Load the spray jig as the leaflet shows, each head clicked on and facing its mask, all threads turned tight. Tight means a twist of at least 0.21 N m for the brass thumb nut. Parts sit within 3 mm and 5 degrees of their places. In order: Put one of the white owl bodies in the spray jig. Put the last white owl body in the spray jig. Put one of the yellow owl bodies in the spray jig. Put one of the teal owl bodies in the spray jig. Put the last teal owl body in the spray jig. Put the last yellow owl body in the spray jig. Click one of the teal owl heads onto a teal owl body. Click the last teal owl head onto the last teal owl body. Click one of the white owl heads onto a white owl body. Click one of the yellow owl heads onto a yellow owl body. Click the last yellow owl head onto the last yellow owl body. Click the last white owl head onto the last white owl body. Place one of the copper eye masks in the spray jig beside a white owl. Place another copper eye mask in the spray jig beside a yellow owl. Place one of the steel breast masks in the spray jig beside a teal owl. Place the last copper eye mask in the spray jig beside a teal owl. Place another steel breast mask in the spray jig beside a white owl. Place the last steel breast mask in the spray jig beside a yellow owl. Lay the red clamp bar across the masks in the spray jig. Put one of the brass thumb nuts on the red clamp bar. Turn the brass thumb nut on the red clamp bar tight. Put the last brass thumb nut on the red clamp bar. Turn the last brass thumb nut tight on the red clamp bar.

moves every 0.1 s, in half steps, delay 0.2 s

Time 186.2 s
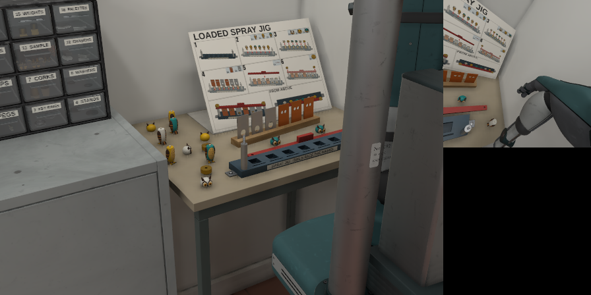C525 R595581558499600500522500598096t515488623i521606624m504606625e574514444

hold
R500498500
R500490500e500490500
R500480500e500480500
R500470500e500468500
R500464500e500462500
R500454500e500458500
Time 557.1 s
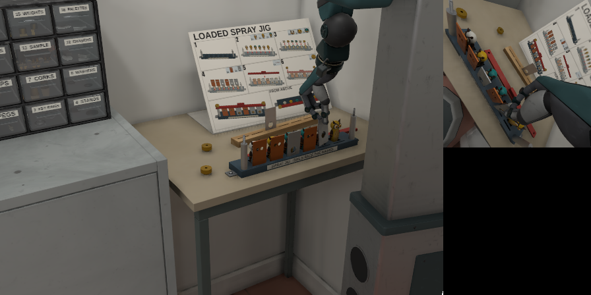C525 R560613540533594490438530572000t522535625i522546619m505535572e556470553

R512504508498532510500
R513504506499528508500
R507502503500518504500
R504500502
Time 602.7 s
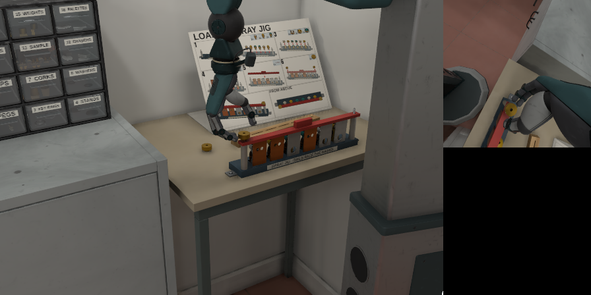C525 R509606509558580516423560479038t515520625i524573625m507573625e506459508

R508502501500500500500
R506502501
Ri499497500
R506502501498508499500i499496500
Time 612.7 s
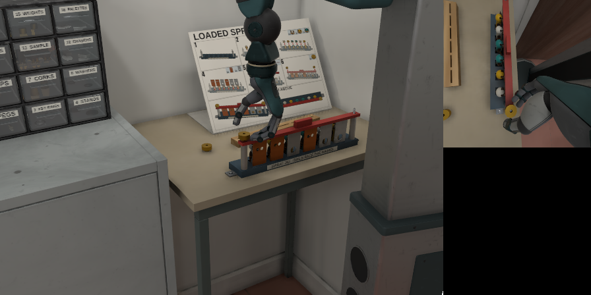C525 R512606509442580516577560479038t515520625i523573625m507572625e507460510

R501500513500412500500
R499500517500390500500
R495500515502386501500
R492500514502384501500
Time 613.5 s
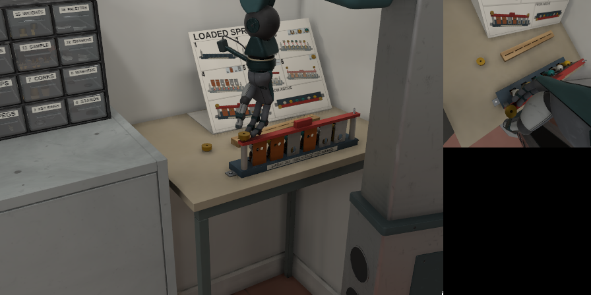C525 R510606511471580447537560571039t515520625i523573625m506573626e514459520

R482498501500384500500
R484500497500384500500
R485500494500384500500
R487500490500384500500
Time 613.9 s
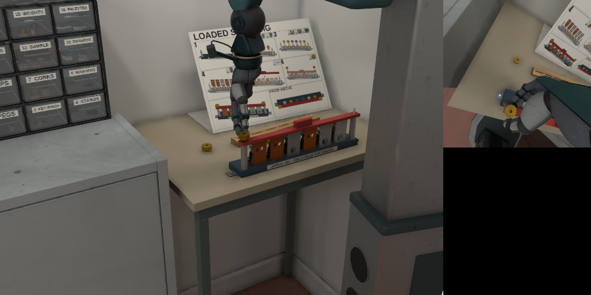C525 R509606511514580442481560578039t515520625i523573625m507573626e513459520

R490500489500386500500
R493500486500386500500
R496500485500384500500
R498500484500384500500
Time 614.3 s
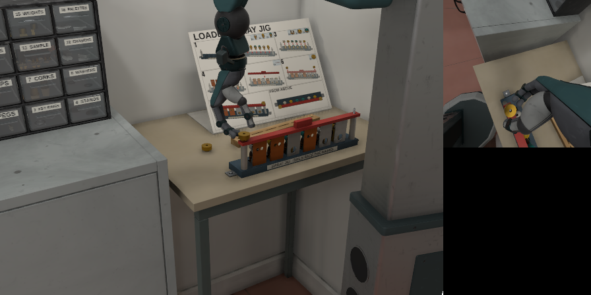C525 R508606510555580477426560531039t515520625i523573625m506573626e509459513

R501500483500386500500
R505498483500386500500
R509498484499384497500
R512500488499386497500
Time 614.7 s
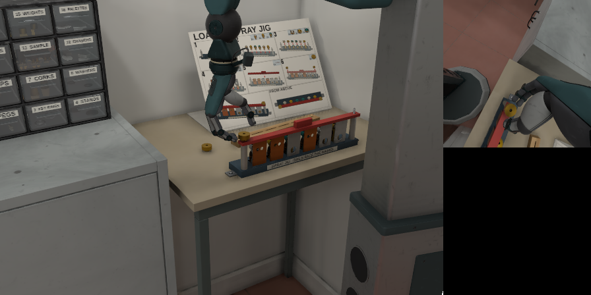C525 R508606509554580525427560467039t515520625i523573625m506573626e505459506

R513500490500386500500
R514500493500386500500
R517500497498384499500
R518500499498384499500
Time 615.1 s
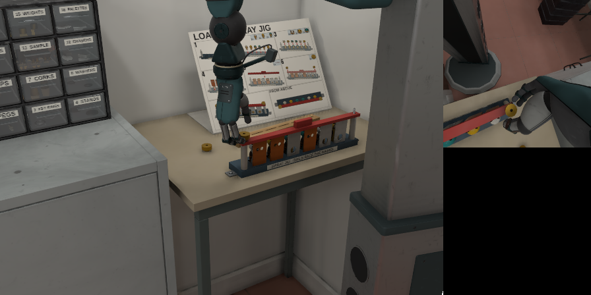C525 R509606508525580555468560427039t515520625i523573625m506573626e503459502

R516500503500384500500
R515500506499386502500
R513500510500390500500
R501500513500418500500
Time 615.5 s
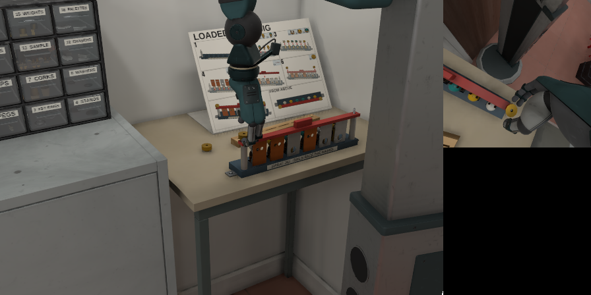C525 R511606508471580552540560430039t515520625i523573625m506573626e504459502

R488500517500450500500
R488500512500476500500
hold
hold
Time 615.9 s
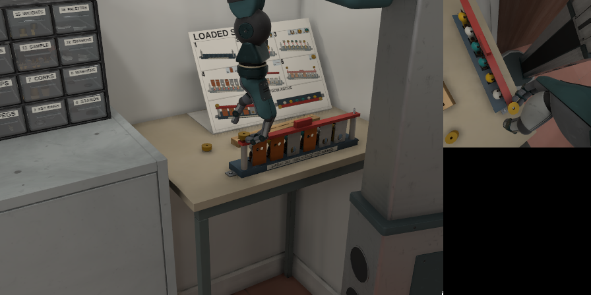C525 R510606510452580536565559452040t515520625i524574625m506575626e505459506

Rm500498499
R495500502500508500500
R493500501502548501500i500498500m500497499
R493500501502590501500
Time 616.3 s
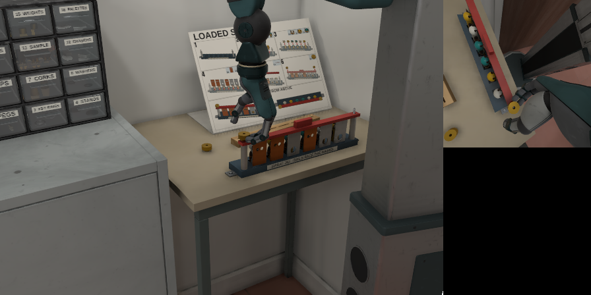C525 R509606510453581535565559452040t515520625i524575625m506575625e505459506

R491500500502612501500i500497500
R488500501502616501500m500496500
R490502502502618501500m500495500
R489502504502618501500m500494500
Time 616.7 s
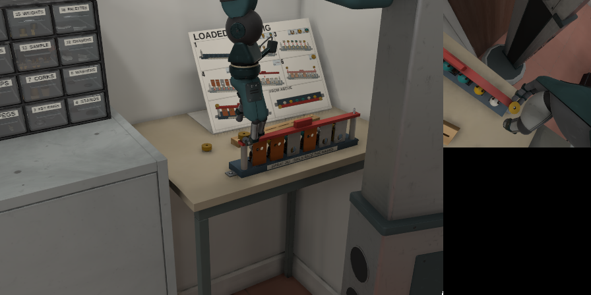C525 R510606510487580558519560422041t515520625i524574626m507577625e504459503

R490502507502618501500m500493500
R491500509502618501500m500493499
R495502511502618501500m499492499
R500502511502618501500
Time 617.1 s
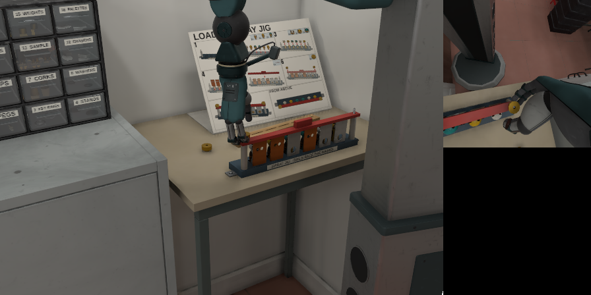C525 R510606510535580550456560434041t515520625i524575626m507576626e505459504

R502502510501618503500i499496500m499492499
R505502509502620501500
R506500507500618500500i499495499m500493498
R508500508500618500500i499495499
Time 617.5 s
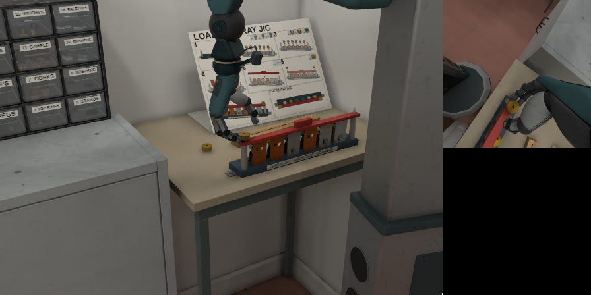C525 R510606510559580509421560489040t515520625i524575626m506574626e507459510

R508500506500618500500
R510500502500618500500
R510500502500618500500m500496499
R511500500500618500500i498495500
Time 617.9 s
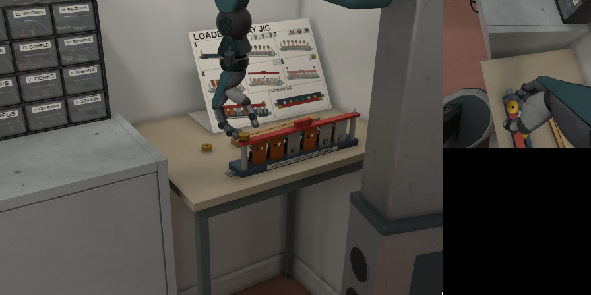C525 R510606509546580462438560551038t515520625i524574625m506572625e510459515

R510500498500618500500
R508500497500618500500m500497499
R509500495498618499500i499497499
R510500493498618499500m501497499
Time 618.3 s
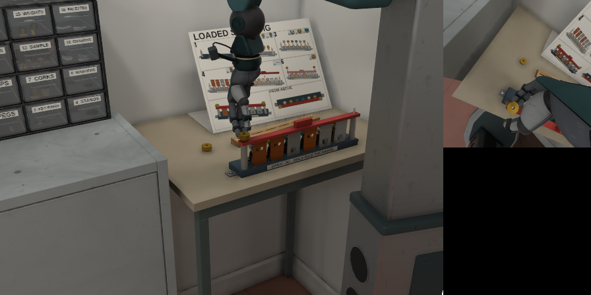C525 R509606509502580440495560580038t515520625i523572626m506572625e512459518

R508500492498618499500
R506500492498618499500i500498499
R503500493498616499500
R500500491500616500500
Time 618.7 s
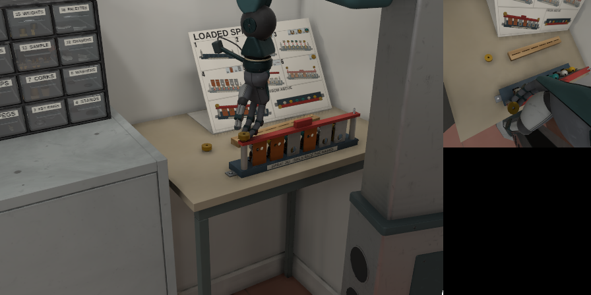C525 R509606509462580453550560562038t515520625i523573625m507574625e512459518

R497500492500618500500
R499500493500614500500
R506500492500586500500i499498500m499496500
R514500493500552500500
